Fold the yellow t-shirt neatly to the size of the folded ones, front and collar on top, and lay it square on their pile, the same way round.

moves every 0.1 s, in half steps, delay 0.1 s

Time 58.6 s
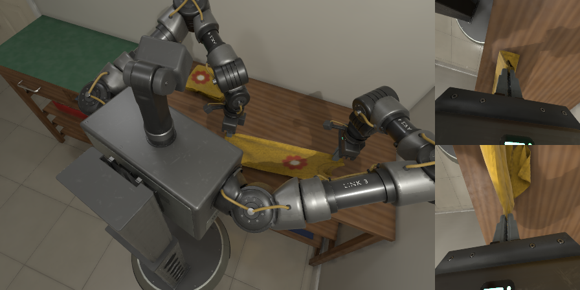C557 R619697365500600499523501597004e622610308 L525697387500600500523500597004e491606434

R507526529 L506524531
R507526529 L505528528
R507528529498500499500 L506528526497500501500
R506528526 L506528526
R506528526496498500500 L505528528496500500500
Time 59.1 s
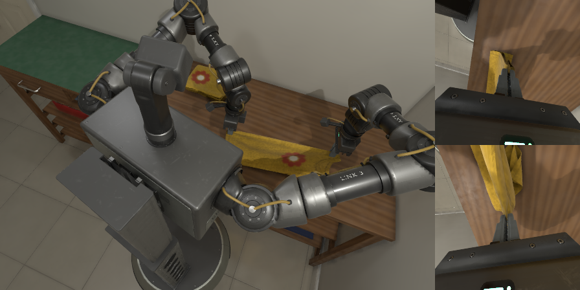C557 R621703372500600499523501597004e622613315 L526703394500600499523501597004e490610438

R506528526 L506528526496500500500
R507528525495500502500 L506528526495500502500
R505528524495502502500 L504528525495500502500
R505528524495500502500 L505528524495500502500
R505528524493500501500 L505530524495500502500e491520516
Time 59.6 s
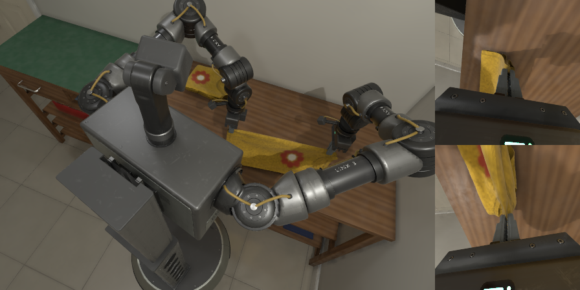C557 R623711379499600495523506597004e620617327 L528711401499600495523506597004e487619444

R507528525493500501500 L505528524493500501500
R506528526493500501500 L504528525493500501500
R505528524493500501500 L504528525492500502500
R505528524493500501500 L505530524492500502500
R505530524492500502500 L505530524492500502500
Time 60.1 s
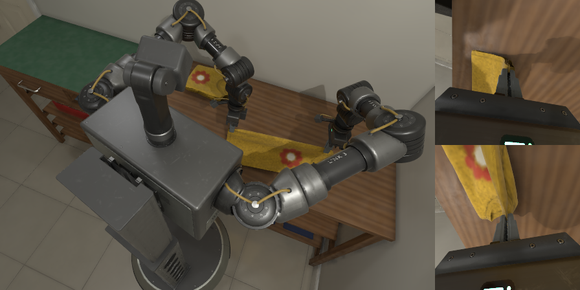C557 R624718385498599488523512597004e617622339 L529718407497599488523512596004e485625447

R505530524492500502500 L505528524492500502500
R505528524490500501500 L505528524490500501500
R506528522490500501500 L506528522490500501500
R504528521490500501500 L504530521490500501500
R504526518492500502500 L503526520492500502500
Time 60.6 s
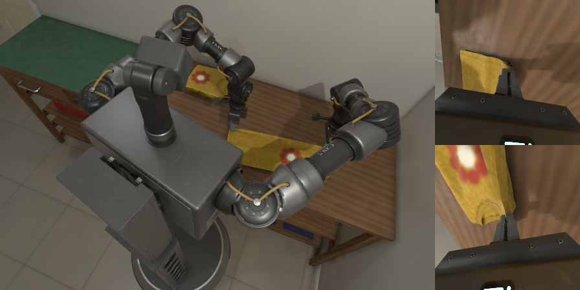C557 R625725390496598481523519595004e612628350 L531725412496598481523519595004e484630450

R505524516493500501500 L504522518493500501500
R503518515495500502500 L504518514495500502500
R502514513496498500500 L501514510
R502508508 L501510507497500501500
R501506503497500501500
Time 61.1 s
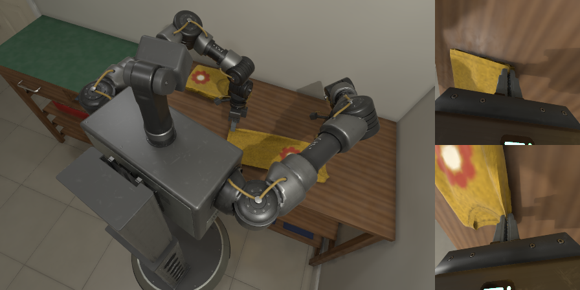C557 R626730394494597476522525594004e606635360 L532730416494597476523525594004e483635451

L501502503
hold
hold
hold
R501502503 L500500500499500502500
R502504505 L501502503
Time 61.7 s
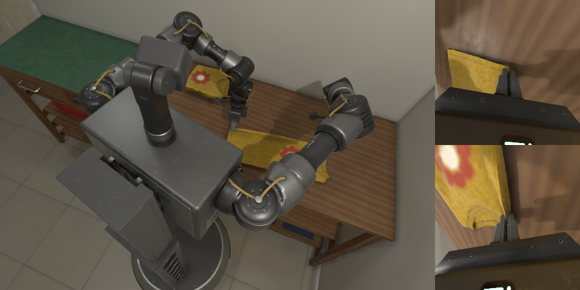C557 R626731395494597474522526594004e605636362 L532731417494597475523526594004e483636451

R502504508 L503504506499498502500
R504504509 L502504508
R502504508 L502502508
L501502507
hold
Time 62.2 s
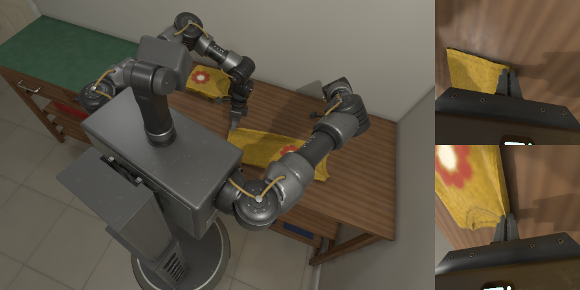C557 R627732397494596474522526594004e603638364 L532732419493596474522526594004e483637451

R500500500
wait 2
R499498502500500500514 L500498500500502500515
R499496502501500498532 L500496500501502498532
R500494500 L500494500
R501494498500500500539 L498494499500500500540
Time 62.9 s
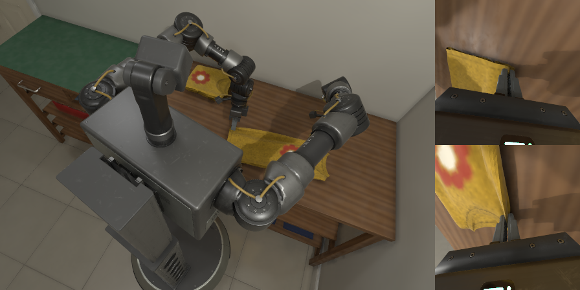C557 R627732397494597475522526594011e602638364 L533732419494597475523526594006e483636451

R500492500 L500492500500500500530
R500490500500500500511 L500490500500500500517
R499488502 L500488500
R500486500503500499500 L500488500501500498500
R499480502505500498500 L502482501505500498500e498476499
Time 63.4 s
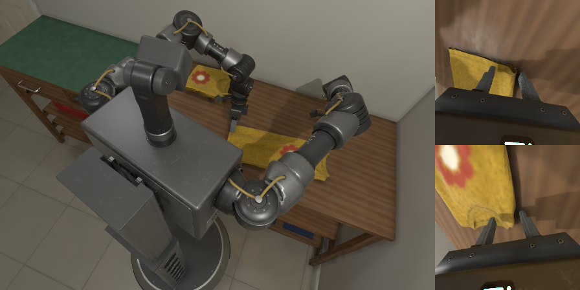C557 R627730397495597475522526594051e603636364 L533730419494597475523526594051e483635451

R501472503508500498505 L501472503508500498505
R501468503510500499500 L501466503510500499500
R498466503513502498500 L501468503511502497500
R495474504510512499500 L503476504509512496500
R491484504507522499500 L502484505506522497500
